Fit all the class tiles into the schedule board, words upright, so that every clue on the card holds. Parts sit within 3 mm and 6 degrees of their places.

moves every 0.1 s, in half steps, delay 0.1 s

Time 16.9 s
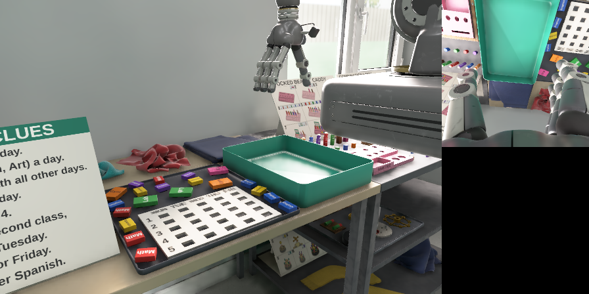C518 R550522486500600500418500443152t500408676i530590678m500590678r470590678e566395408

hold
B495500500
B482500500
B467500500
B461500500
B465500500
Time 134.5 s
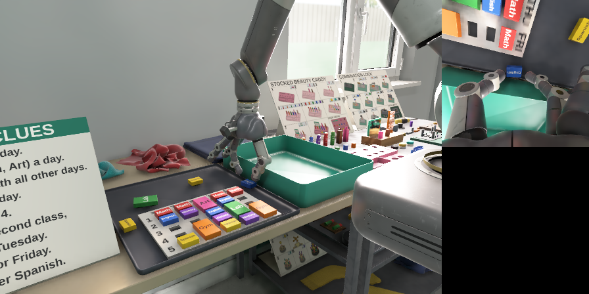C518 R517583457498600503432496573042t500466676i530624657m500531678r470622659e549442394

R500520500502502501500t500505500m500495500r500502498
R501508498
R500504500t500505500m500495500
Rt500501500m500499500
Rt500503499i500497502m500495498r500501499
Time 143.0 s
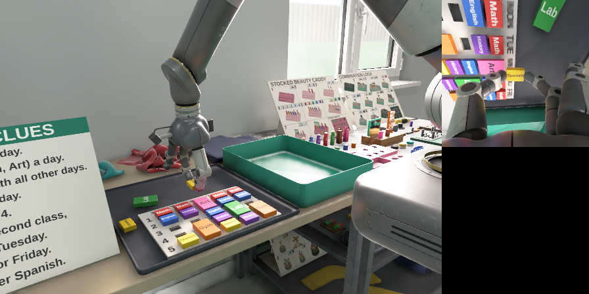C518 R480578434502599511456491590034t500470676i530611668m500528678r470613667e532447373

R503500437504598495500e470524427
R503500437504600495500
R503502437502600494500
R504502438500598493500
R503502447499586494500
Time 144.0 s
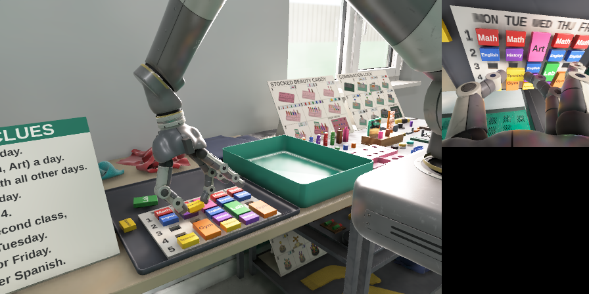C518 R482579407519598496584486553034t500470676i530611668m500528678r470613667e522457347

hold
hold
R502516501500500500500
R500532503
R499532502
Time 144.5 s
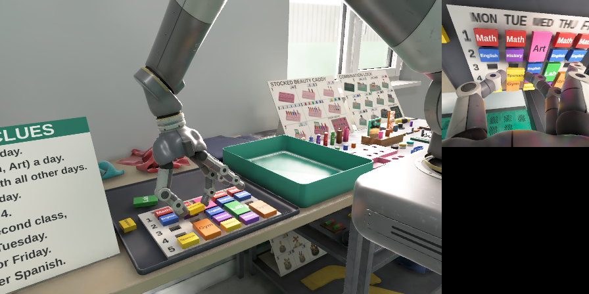C518 R482581407520598496584486553034t500470676i530611668m500528678r470613667e521458347

R498520499
R500510500502500501500
hold
R497500500502500501500
R496502499505500504500t500502500i500505496m500496499
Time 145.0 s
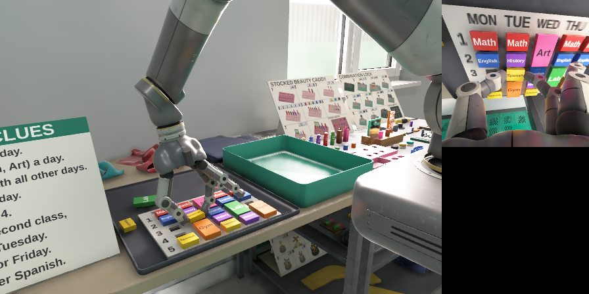C518 R482585407519598496584486552034t500470676i530611668m500528678r470613667e519461347

R500502497512500507500t500501500i500502499m500499500
R504500495517498511500t500499500i500501500m500501500
R504500495512498507500t500497500m500502500
R504500498m500502500
Rt500497500
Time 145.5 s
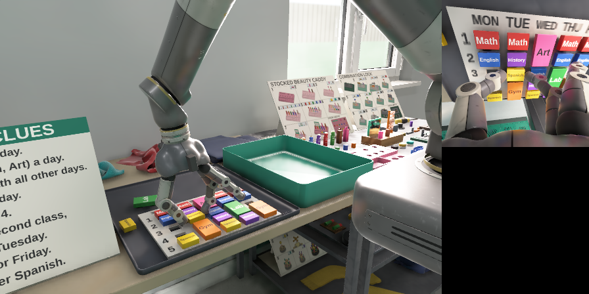C518 R482586407513599505584486552037t500469676i530611668m500530678r470613667e522458341

Ri500504497r500503498
hold
hold
R500488500
R496474502500496500500t500498500m500501500
R482472514499482502500t500499500i500507495r500504497
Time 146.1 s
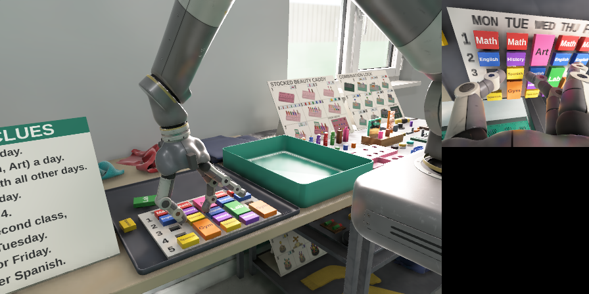C518 R482584407513599506584486552040t500467676i530612668m500531678r470616664e523458341

R465480529498464503500r500505495
R444492548498440503500i500506495
R427498560496422505500i500507494r500505496e482510564
R419500567494414505500i500506494r500509492e479516577
R417500570494412505500i500505495
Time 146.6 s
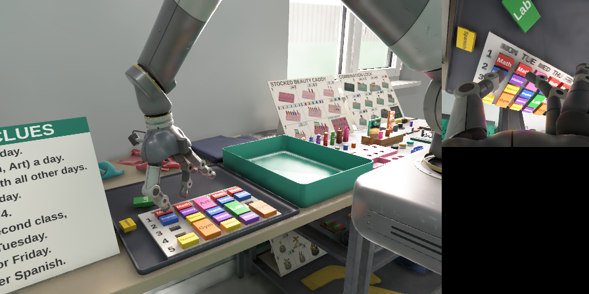C518 R468580418507599508547490588042t500466676i530621660m500531678r470618663e521457351

R420500569494414505500r500505496
R424502563494422505500r500504496
R445504546494442505500r500502498
R465506529495464504500
R485502514499484502500
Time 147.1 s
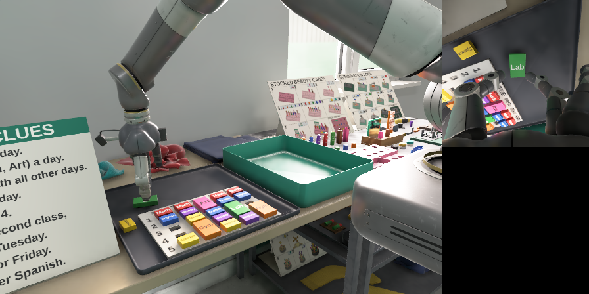C518 R449581434500600504481496598042t500466676i530624657m500532678r470625657e516465374

hold
hold
hold
R500522500
R498540499500498503500
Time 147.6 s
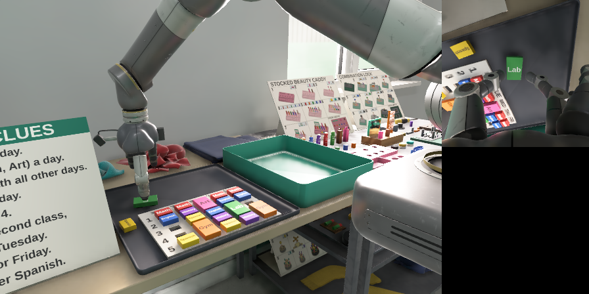C518 R447581435499600504477496597042t500466676i530624657m500532678r470625657e516467376

R500536500
R502518501500500500500t500504500m500495500
R500508500t500505500m500494500
Rm500494500
Rt500500501m500498499
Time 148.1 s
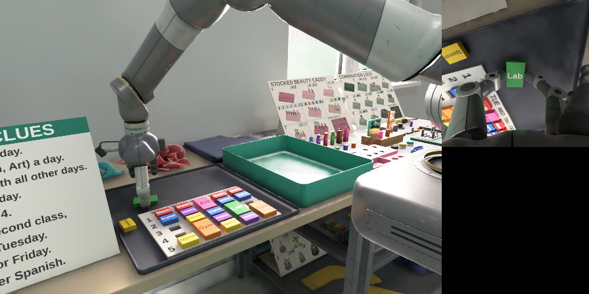C518 R447588435499600504476496597035t500469676i530624657m500528679r470625657e514470377

R502500501t500502499i500498502m500495498r500497503
Ri500496503r500493506
Rt500504499i500495504m500495499
R500496500i500495505
R500474500i500496503r500495504
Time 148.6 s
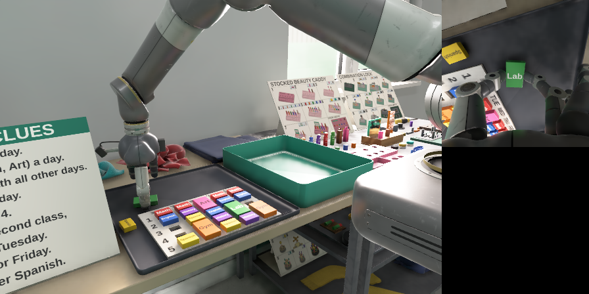C518 R447588435499600504476496597034t500469676i530620660m500527678r470619662e514470377

R504452495500504500500i500494505r500495504
R515448481501518498500i500494504
R526460462504536495500i500494504
R541478436506560492500
R554492416506578489500e505482404
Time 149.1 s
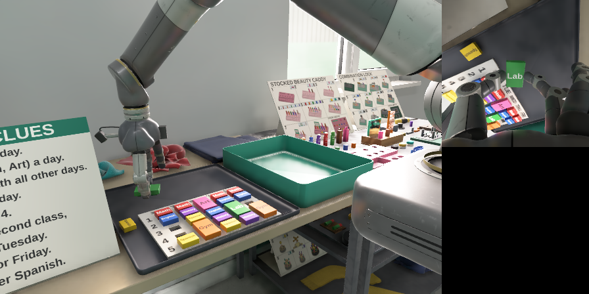C518 R451578429501600506497494600034t500469676i530612666m500527678r470614666e517463371

R562500409504586488500e504492402
R563502407502590487500
R562502412501588486500
R557504418498580486500
R543506440498558489500
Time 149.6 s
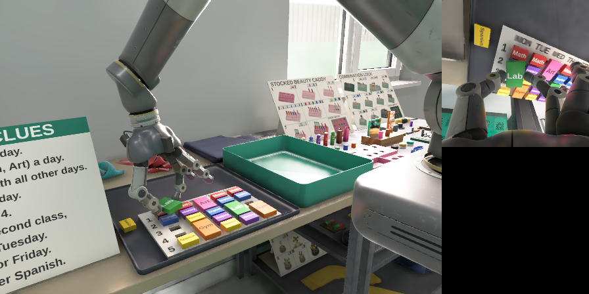C518 R468578404515599501570489571034t500469676i530611667m500527678r470613666e520459347

R527506465499536492500
R512504484498518496500
R504502495
R501500498
hold
hold
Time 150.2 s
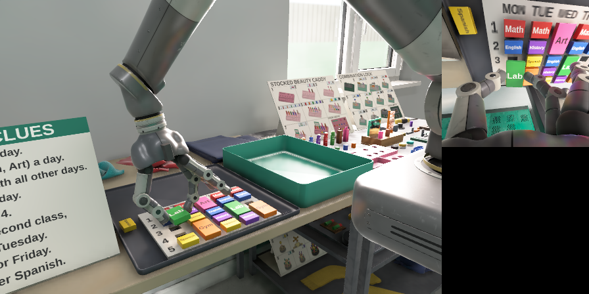C518 R474579397519598496584486552034t500469676i530611667m500527678r470613666e521460341

hold
R500516500
R498530499497498500500
R498530499
R499518502
R500510500
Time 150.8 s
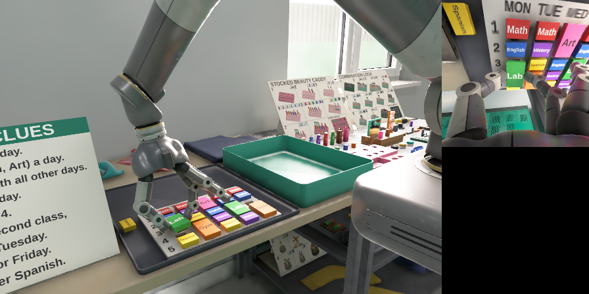C518 R473584397519598495584486553034t500469676i530611667m500527678r470613666e519462342

R498504499500500503500
R497502500
R497500500505500504500t500503499m500496499
R500502497512498507500t500501500m500499500
R505504494517498511500t500499500m500501500
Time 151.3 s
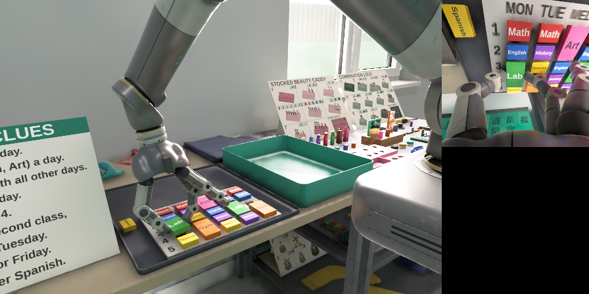C518 R473585397517598496584487553034t500469676i530611667m500527678r470613666e519462341

R505502496512500507500t500497500m500502500
Rt500497500m500502500
Ri500501499m500503500r500501499
Ri500502499m500502500
hold
